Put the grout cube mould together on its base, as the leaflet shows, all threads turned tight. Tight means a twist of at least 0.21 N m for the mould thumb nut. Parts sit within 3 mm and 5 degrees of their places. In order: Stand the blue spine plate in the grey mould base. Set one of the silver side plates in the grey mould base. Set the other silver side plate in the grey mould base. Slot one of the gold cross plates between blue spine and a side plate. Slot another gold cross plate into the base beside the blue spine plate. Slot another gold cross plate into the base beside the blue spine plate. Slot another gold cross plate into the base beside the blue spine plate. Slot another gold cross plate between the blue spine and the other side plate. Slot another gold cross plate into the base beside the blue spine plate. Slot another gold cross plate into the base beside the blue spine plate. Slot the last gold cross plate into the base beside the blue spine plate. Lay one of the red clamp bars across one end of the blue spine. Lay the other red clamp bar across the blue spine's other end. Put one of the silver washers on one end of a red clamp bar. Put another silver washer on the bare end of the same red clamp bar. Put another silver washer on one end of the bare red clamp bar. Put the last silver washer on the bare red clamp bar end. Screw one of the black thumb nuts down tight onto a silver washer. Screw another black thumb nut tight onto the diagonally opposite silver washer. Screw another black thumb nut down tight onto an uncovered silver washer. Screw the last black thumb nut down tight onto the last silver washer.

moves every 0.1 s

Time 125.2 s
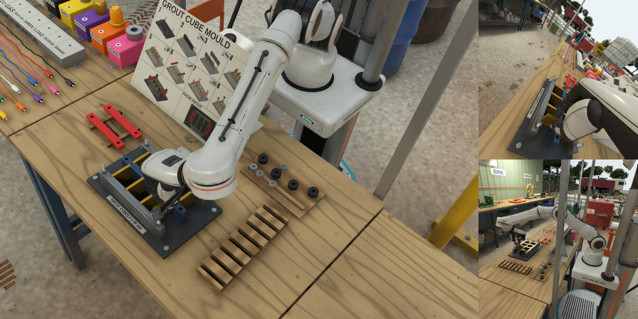C550 R469731408496600506434493575000t521554676i523577678m509564589r486560580l469559572e538642474

R500520502
R500520501
R500515501
R500510502
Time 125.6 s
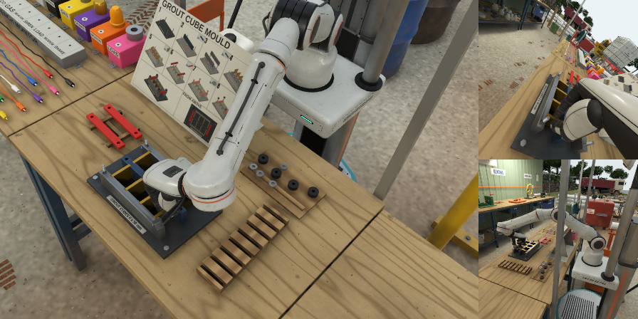C550 R469740408496600506434493575000t521554676i523577678m509564589r486560580l469559572e538645472

R500504502
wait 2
R500500501t502513496i502488496r500501499
Rt501504499i501496499r500500499
Rt500499500i500501500r500499500
R500498501t500498500i500501500r500500501
R500493502t500498500i499501500
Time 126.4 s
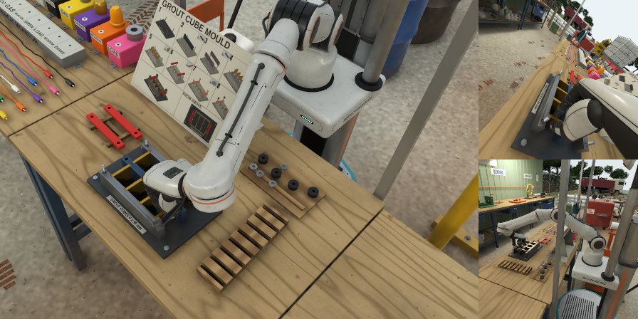C550 R469740408496600506434493575000t521552676i523579678m509564589r486560580l469559572e537645472

R500487502t500498500i499502500
R500485501t500498500
R501487501i500503500m500499502r500499502l500499502
R501493502i500503500m500500503
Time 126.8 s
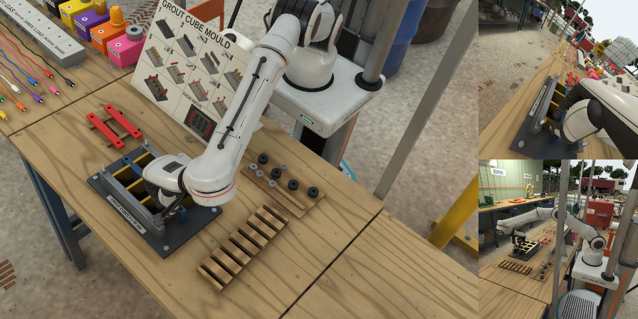C550 R469735408496600506434493575001t521550676i523581678m509563590r486560581l469559573e538644473

R500497501m500499510r500498509l500499506
Rm500499506l501499504
Rm500497507r499499505l501498508
Ri500501500m499502504r499500503l500499502
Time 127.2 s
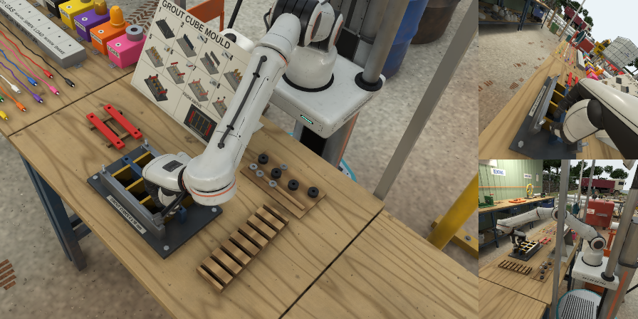C550 R469735408496600506434493575002t521550676i523583678m510561598r486558589l469557579e538644473

Rt500493502i499510502m499502509r500500503
Rt500474504i500528504m498506532r500500503
Rt500455503i504547502m497532562l501500501
Rt501450498i510547498m499566566r500499502l501500502
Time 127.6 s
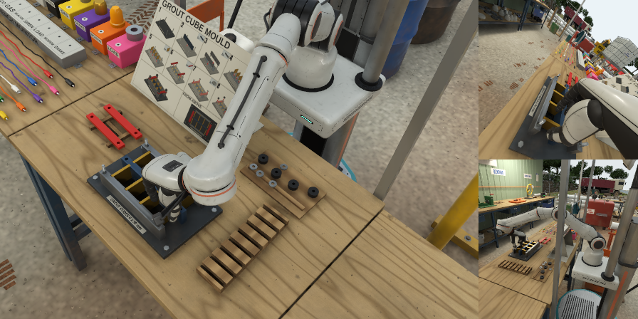C550 R469735408496600506434493575031t521532680i522604682m508564624r486558592l469557580e538644473

Rt501461494i508535494m502577539l501500502
Ri507517496m503544513l500500502
Rm502524500l500500502
hold
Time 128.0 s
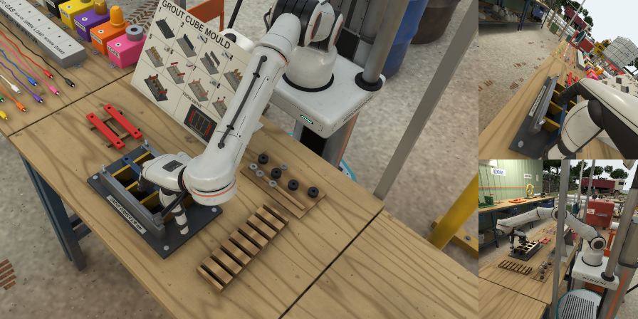C550 R469735408496600506434493575137t522485675i533646678m509642679r486557594l469556583e538644473

Rl501499501
Rl501499501
R500499502
hold
Rt500502501i500499500
R500494502t500513502i500493501m500494500
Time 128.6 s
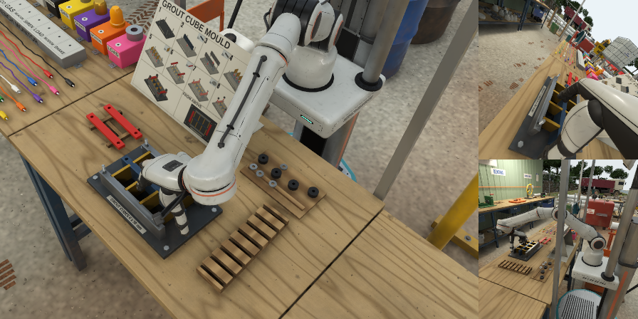C550 R469735408496600506434493575137t522484675i534646678m509649678r486557594l470556584e538643473

R499487503500499500500t500518501i500489500m500488499
R495482510499495500500m500489500
R488482520499489500500t499510500i500497498m500489500
R481486531499483499500t499511500i500495499m500488500
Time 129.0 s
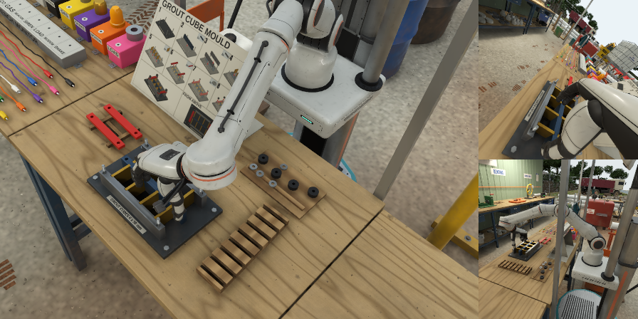C550 R466729412496600505428494569111t522503676i533635678m509636678r486557594l470556584e539636479

R477493538499478499500t500514500i500489500m500488500
R475497542499476500500t500512500i500489500m500488500
R474498544499475500500t500510500i500489500m500488500
R475498543499475500500t500509500i500489500m500488500
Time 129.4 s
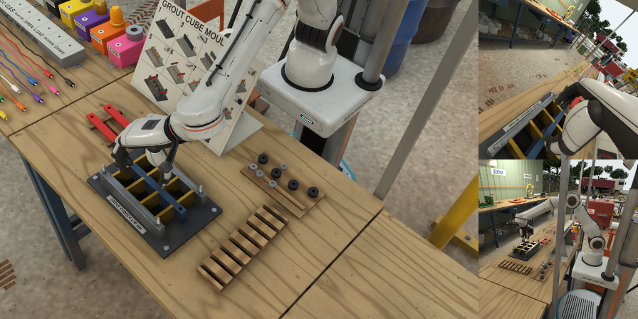C550 R455727429497600502408496539081t521518677i533622678m509619678r486557594l470556584e540620497

R475499543500476500500t500509500i500489500m500488500
R474499544500475500500t500508500i500488500m500488500
R474499543499475500500t500508500i500488500m500488500
R476498540499477500500t500508500i500488500m500488500
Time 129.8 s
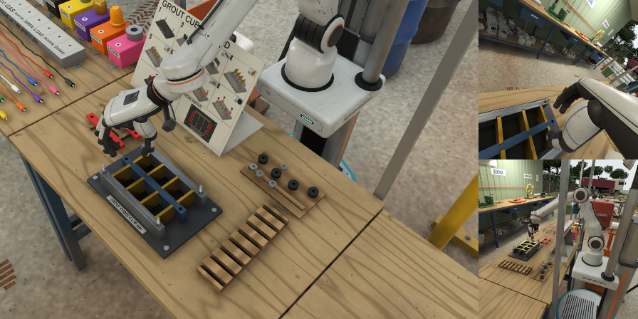C550 R443727446498600501400498501055t521529677i533606678m509603678r486557594l470556584e541612514

R479498535500480499500t500509500i500487500m500489500
R481499531500483499500t500509500i500494500m500495500
R483499528500485500500t500503500i500494500m500496500
R485499525500486500500t500503500
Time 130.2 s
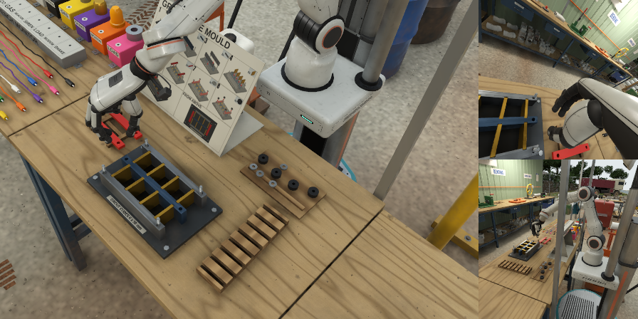C550 R435727458500600501403500476035t521539677i533595678m509594678r486557594l470556584e540610522

R487498521499488500500t500503499i500497499m500497499r500501499
R488498519499490500500t500501500i500499500m500499500r500501500
R490499518500490500500t500501500m500501500
R490500518500490500500m500501500
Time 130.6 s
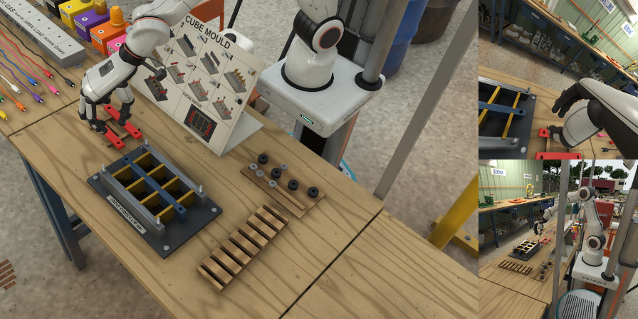C550 R428727468500600500409500458031t521540676i533592678m509592678r486557594l470556584e537611525

R490499518500490500500
R489498519500489500500
R488500521500488500500
R487508522500487500500
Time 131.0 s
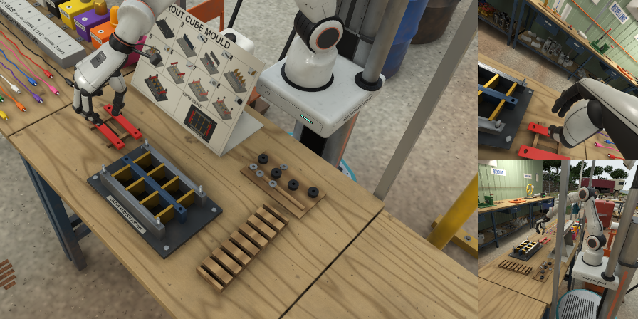C550 R423727476500600501418501443030t521541676i533592678m509592678r486557594l470556584e532612528

R486516523500485500500
R488524520500487500500
R493531512
R499532504
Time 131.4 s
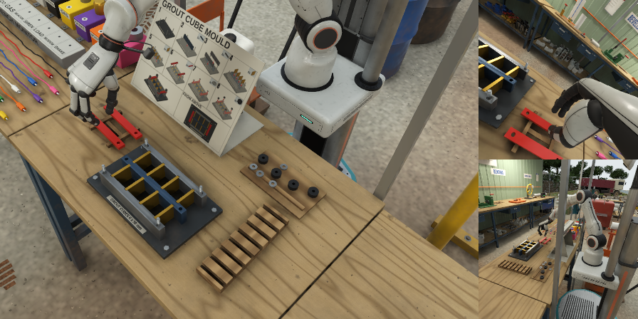C550 R417737483501600501428501430030t521541676i533592678m509592678r486557594l470556584e522617530

R502524501500500500500
R502514500
hold
hold
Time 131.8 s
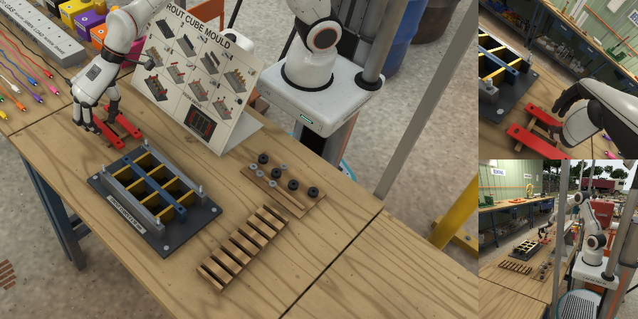C550 R417745483501600501429501430030t521541676i533592678m509592678r486557594l470556584e518620529

hold
R501499501
R501501501
R502506500
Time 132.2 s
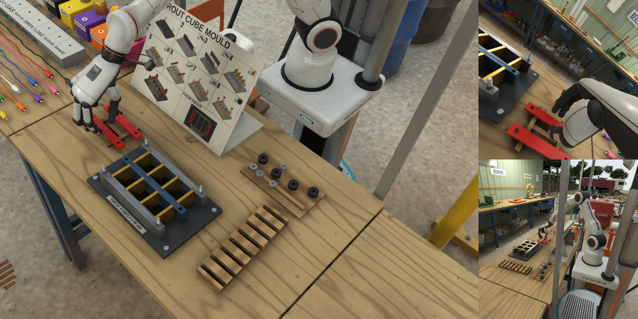C550 R418746484501600501428501430030t521541676i533592678m509592678r486557594l470556584e518620529

R503509499
R502510499
R501507500
R501503500
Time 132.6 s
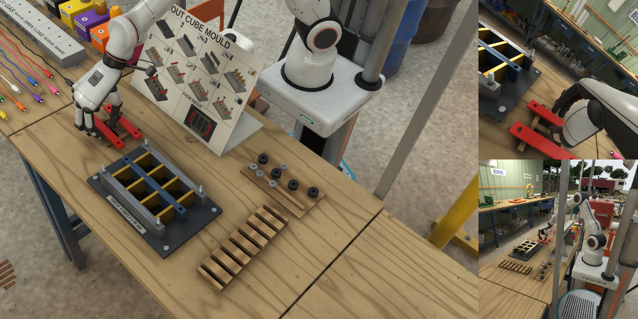C550 R418750483501600501428501430030t521541676i533592678m509592678r486557594l470556584e517621529

hold
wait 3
R502499500
hold
R502498500
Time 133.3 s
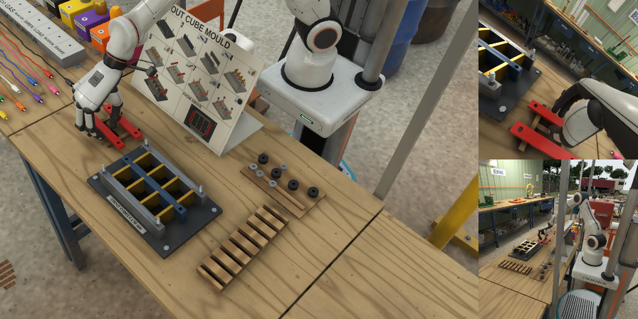C550 R418750483501600501428501430030t521541676i533592678m509592678r486557594l470556584e517621529

hold
R501499500
Rt500501500i500497499m500499500
Rt500505500i500494499m500496500
Ri500495500
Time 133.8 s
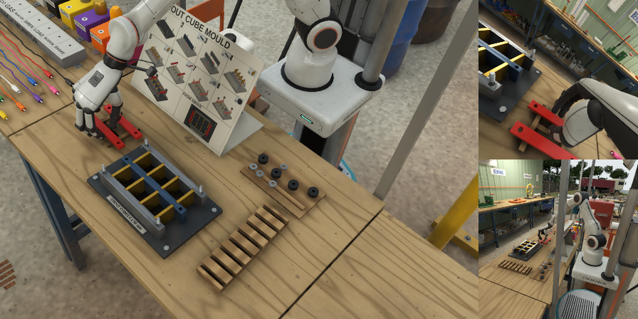C550 R418750483501600501428501430027t521542677i533589678m509591678r486557594l470556584e517621529

Rt500504500i500496500m500496500
Rt500504500i500502500m500496500
Rt500504500m500496500
Rt500501500i500498500m500500499
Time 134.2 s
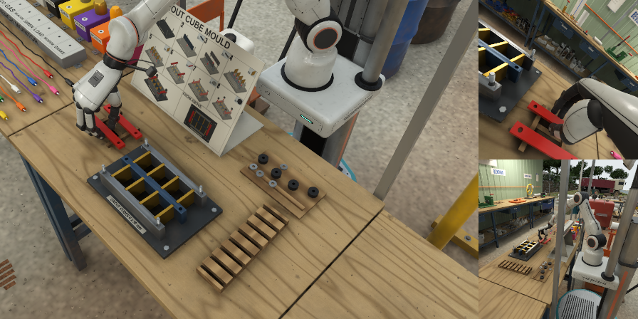C550 R418750483501600501428501430021t521546677i534589678m509587678r486557594l470556584e517621529

Rt501506498i499494499m500497498r500500497l500500498
Rt501512496i499492498m499494497r500500496l501500496
Rt501514496i499493498m499493498r500500496
R501498500i499492498r500500496l501501496
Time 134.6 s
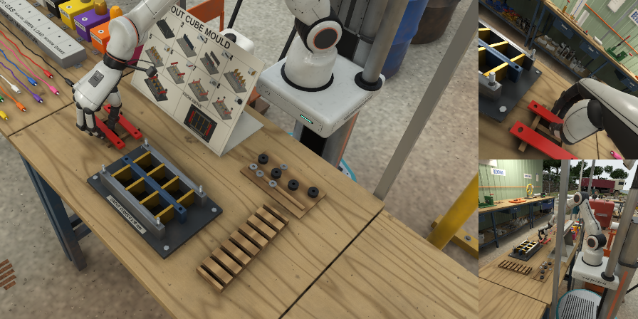C550 R418750483501600501428501430018t521548676i533586678m509587677r486557590l470556581e517621529

R501491501r500500496l501501496
R501481501r500500496
R501465500i499493498r500501496l500501497
R501451500r500501496l500501497
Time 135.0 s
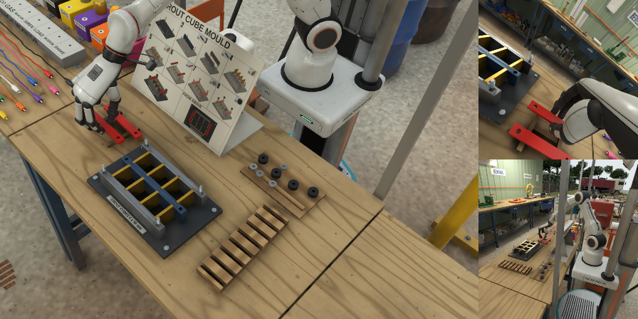C550 R418742483501600500428501430018t521548676i534586678m508586678r486557585l470557577e521619530

R504452496500505500500
R507460490500512500500r499501497l500501497
R508471486501516499500
R508484487501516500500r499502498l500501498
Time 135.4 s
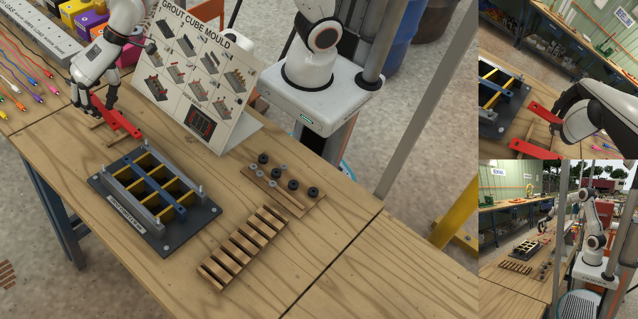C550 R421725480501600500419501442018t521548676i534586678m508586678r486558581l469558573e531612530

R508495488500515500500
R508499488500514500500
R507499488500514500500r500502499
R507498489501514500500
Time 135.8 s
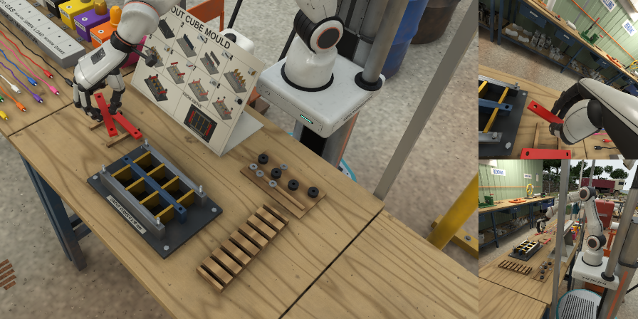C550 R424725474501600500408501461018t521548676i534586678m508586678r486560580l469559572e535611527

R507497489501513500500
R508498489500514500500
R508499488500515500500
R509499486500518500500
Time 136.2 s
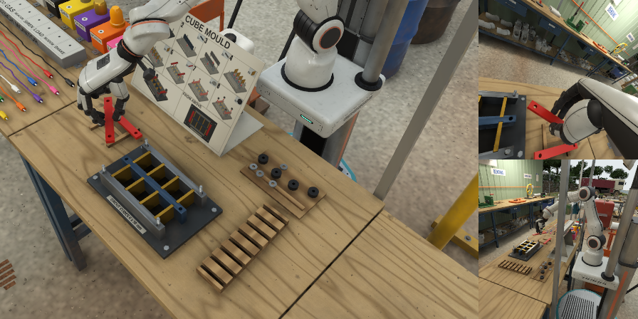C550 R427725469502600500402501482018t521548676i534586678m508586678r486561580l469559572e538611524

R510498484500520500500
R511498482501523501500
R512498479501527500500
R514499476500529500500
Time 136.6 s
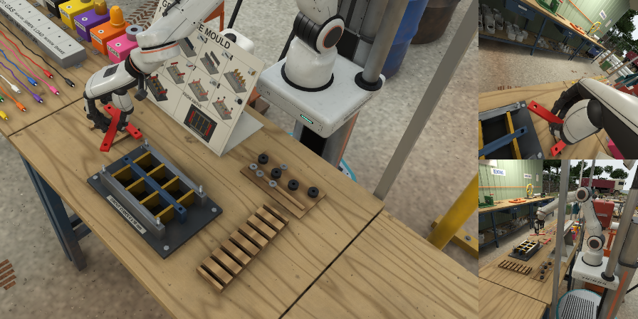C550 R432724461501600499402501518018t521548676i534586678m508586678r486561580l469559572e538612517

R515499476500529500500
R516499476501529499500
R514499478501527499500
R512502482500522499500
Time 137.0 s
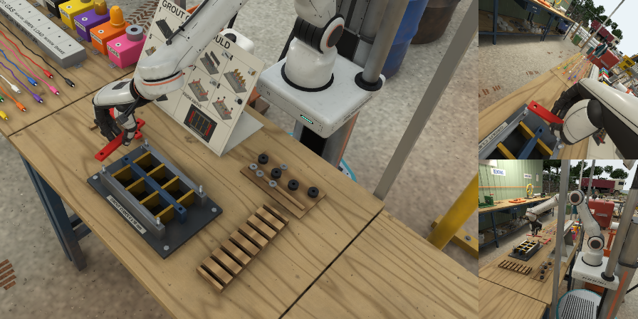C550 R438724451499600499418500557018t521548676i534586678m508586678r486561580l469559572e534618505

R508507489500514498500
R504510495500508498500
R502506499
hold
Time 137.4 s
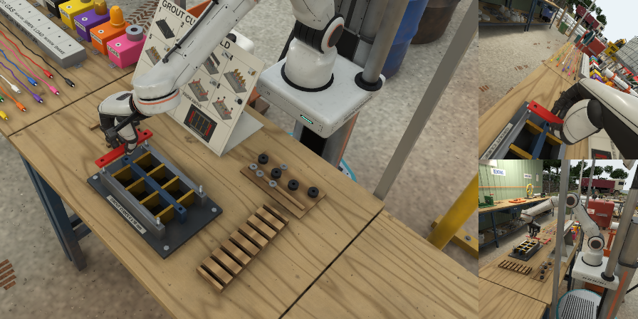C550 R440728448500600500427500569018t521548676i534586678m508586678r486561580l469559572e531623500

R501498501
hold
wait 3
R500499501
hold
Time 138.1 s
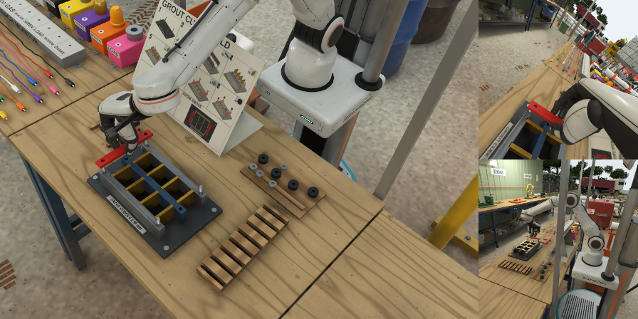C550 R440728448501600499427501569018t521548676i534586678m508586678r486561580l469559572e531623500

hold
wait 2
R501499500501501501500
R500501499502502501500
R500503499502501501500
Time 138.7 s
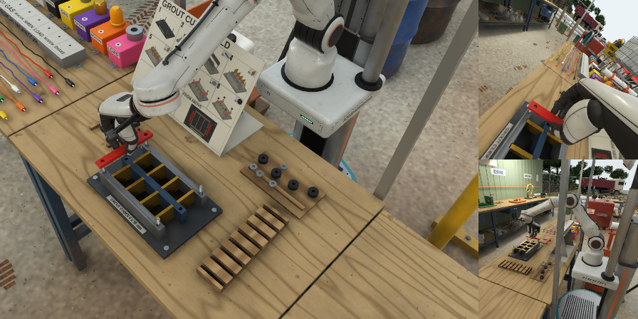C550 R440728448500600501428499570018t521548676i534586678m508586678r486561580l469559572e531624499

R500504500
R501504500
R501504500
R501504501
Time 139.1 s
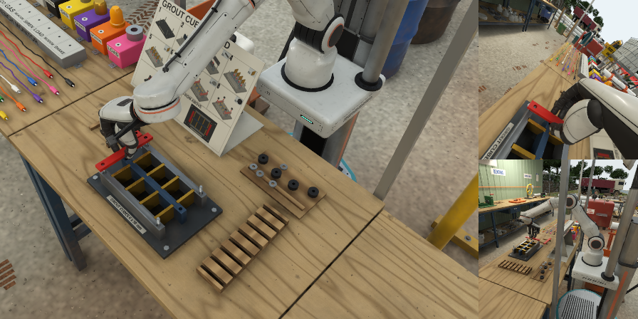C550 R440731447499600502428498570018t521548676i534586678m508586678r486561580l469559572e530625498

R501504501500501500500
R501504501
R500504501
R500504501
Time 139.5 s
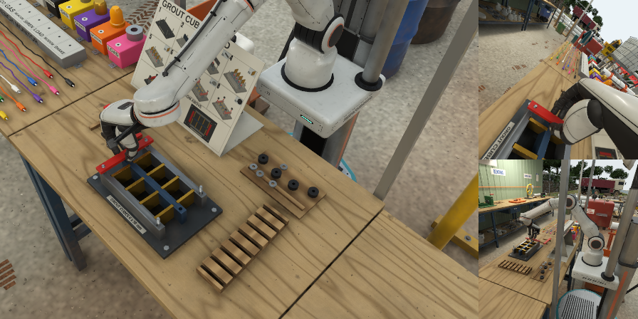C550 R440733447499600502429498570018t521548676i534586678m508586678r486561580l469559572e530626497

R500504501
R501504501
R501504501
R501502501
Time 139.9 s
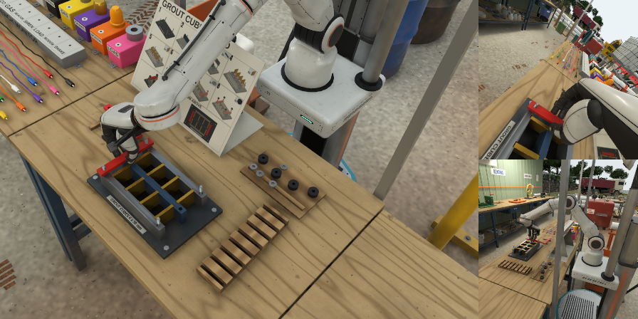C550 R440736447499600502429498570017t521548676i534586678m508586678r486561580l469559572e529626496

R500498501
hold
hold
hold
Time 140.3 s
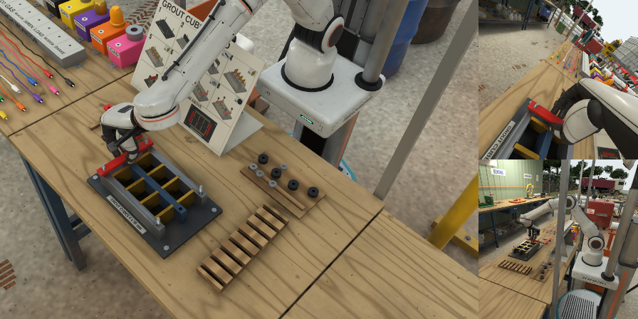C550 R440736447499600502429498570017t521548676i534586678m508586678r486561580l469559572e529626496

hold
hold
R501499501t501512496l500501500
R501500501t500506499i499497499m500497499
Rt500499500i500501500m500501500l500499500
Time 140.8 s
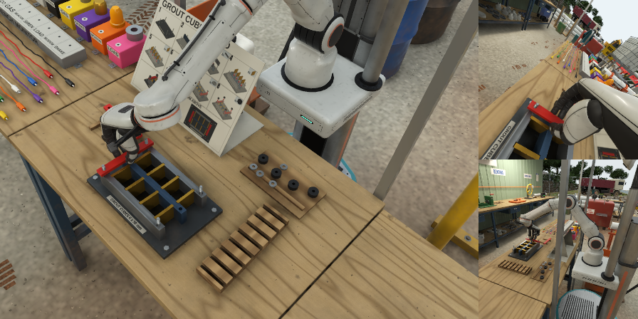C550 R440736447499600502429498570018t521548676i533586678m508587678r486561580l469560572e529626496

Rl500499500
R501498501t500498500i500501500m500501500
R500490502500501500500t500497500i500502500m500502500
R500481505500504500500t500496500i500503500m500503500l501500500
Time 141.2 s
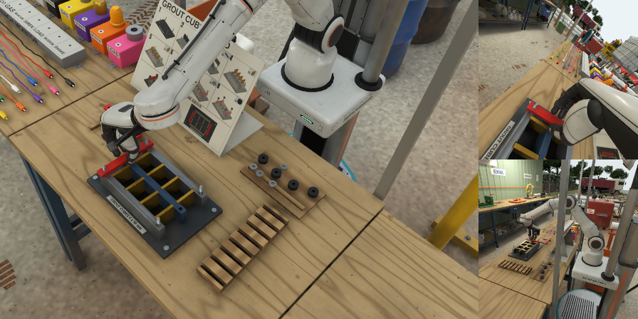C550 R440734448499600502429498571022t521545676i533588678m508589678r486561580l468559572e529626497

R498482515500513500500t500496500i500504500m500503500r500497504l501498505
R496490524500522500500r500498504l501498504
R494499529500527500500m500501500r500497509l501498508
R493503531499530500500
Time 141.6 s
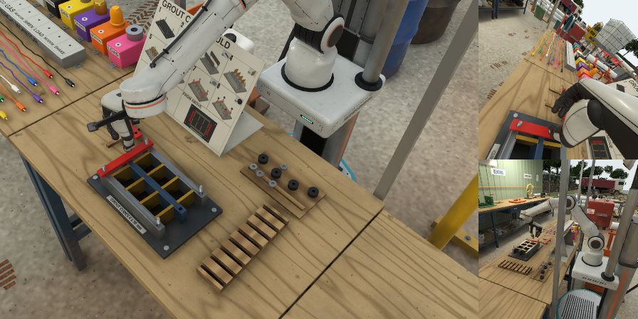C550 R438729456499600501452498588029t521542676i533592678m509591678r486559585l469556577e526628497

R493505533499531499500r500500505l501500503
R493505533500531499500r500500503l501500502
R494505533500531499500r500500503l500500502
R494505533500532500500r500500503l500500503
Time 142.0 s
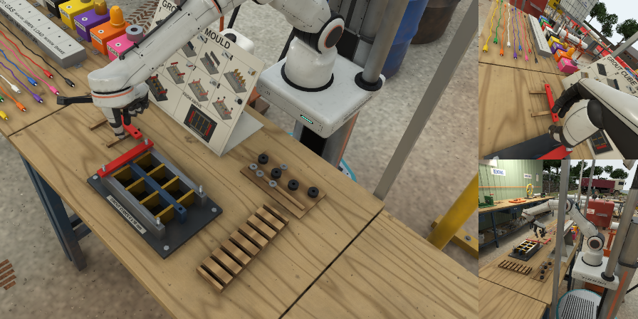C550 R434731470500600500498500600029t521542676i533592678m509592678r486558591l470556582e516634498

R494505533500531500500r500499502
R494505533500531499500l501500502
R494505534499531499500
R494506532499529500500
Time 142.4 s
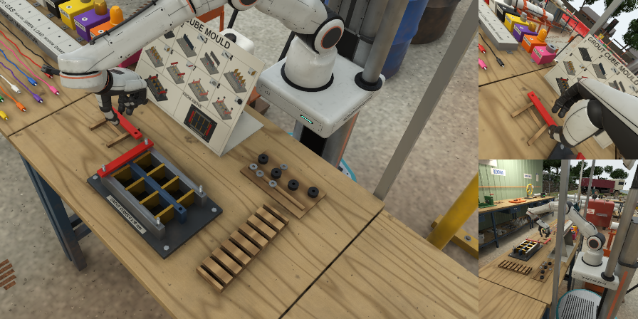C550 R431733484500600499544501590029t521542676i533592678m509592678r486557593l470556584e506642503

R495514529500527500500
R496522523500522500500
R498524514500513500500
R500520505
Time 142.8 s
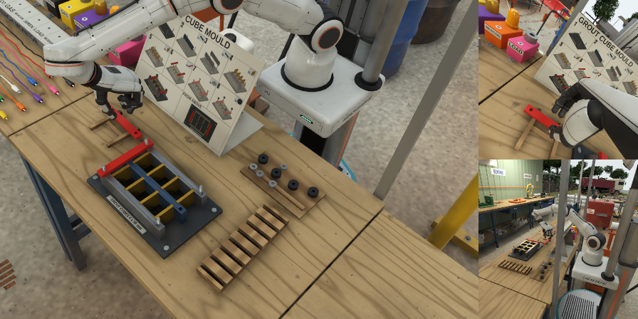C550 R428742493499600500571501571029t521542676i533592678m509592678r486557593l470556585e499649509

R501511501
hold
R501498500
hold
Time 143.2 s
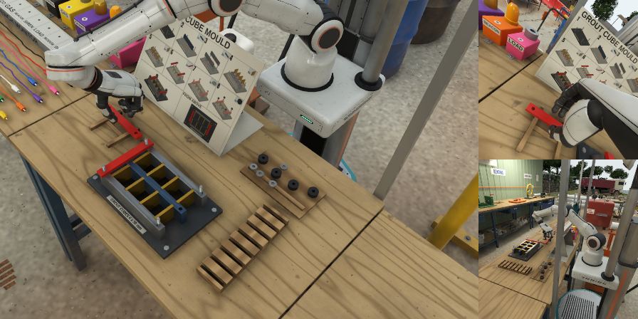C550 R428745494499600500571501571029t521542676i533592678m509592678r486557593l470556585e498649508

hold
hold
R501499500
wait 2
R502504500500501500500
R502509500
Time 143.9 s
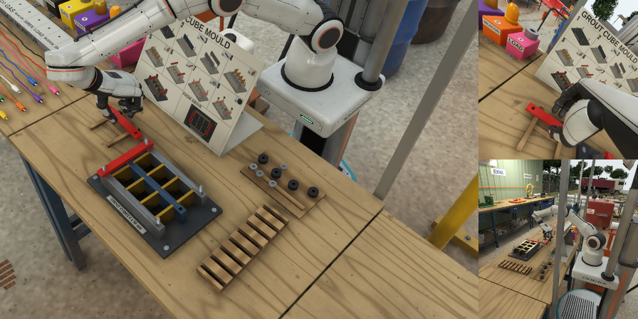C550 R428745493499600499571501570029t521542676i533592678m509592678r486557593l470556585e498650508

R501511500500501500500
R500508500
R501504500
hold
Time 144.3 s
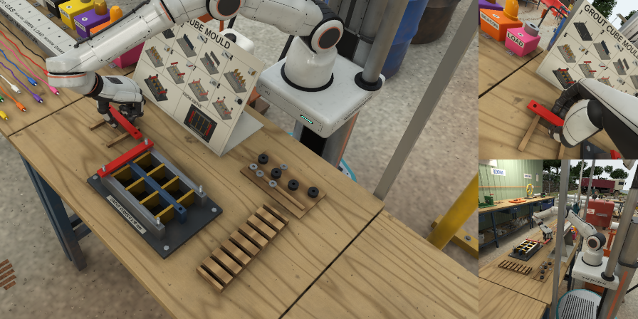C550 R428750493500600500572501570029t521542676i533592678m509592678r486557593l470556585e497652508

hold
hold
Rt500502500i500497500m500497500
Rt500504500i500494500m500495500
Rt500504500m500495500
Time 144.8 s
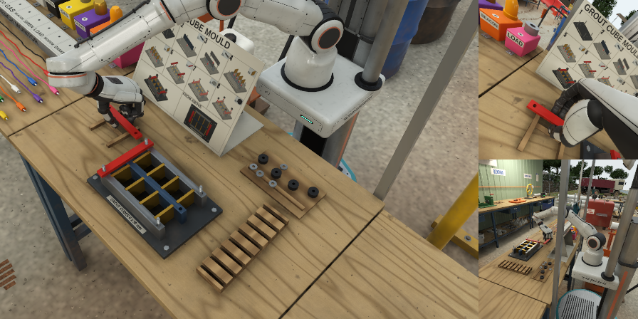C550 R428749493499600500572501570025t521543676i534589678m509589678r486557593l470556585e497652508

Rt500504500i500494500m500495500
Rt500504500i500500499m500500499
Rt500501499i500498499m500498499
Rt501507498i499496498m500496498r500501498l500500498
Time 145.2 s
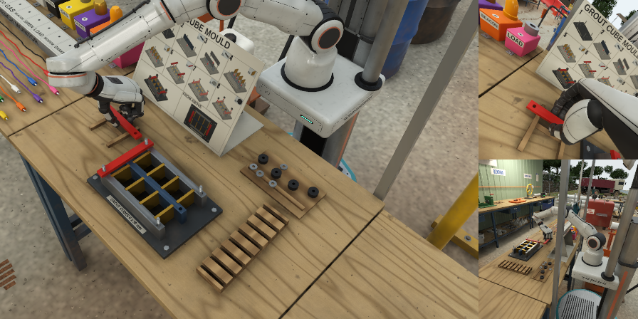C550 R428749493499600500572501570020t521546676i534587678m509587678r486557593l470556585e497651508

Rt501512496i499492498m500493497r500500496l501500496
R501498501t502514496i499492498m500493497r500500496
R501489501r500500496l501501496
R501477500r500500496l501501496
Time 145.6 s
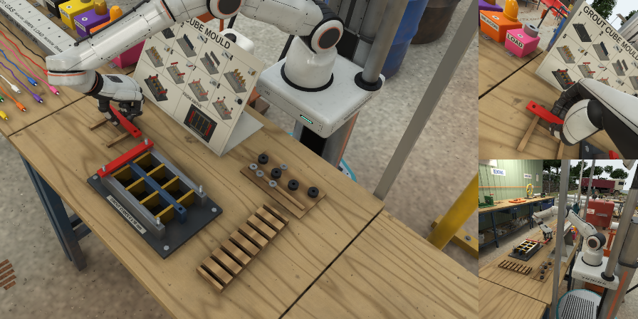C550 R428747493499600500572501570018t521547676i534585678m509586677r486557588l470557579e498651508

R501459500r500500496
R503448497500498500500r500501496l500501497
R511452482500490500500r499501496l500501497
R521463465500481500500
